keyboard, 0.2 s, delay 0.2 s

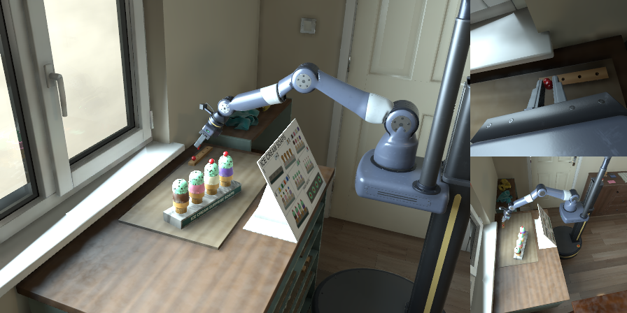R -139 794 1750, -55 82 17, 29 0 96, 18. Base. Camera 900, 1 44 90, 100 -2 0

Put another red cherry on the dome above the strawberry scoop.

> d2 r18 s42 q1 x2
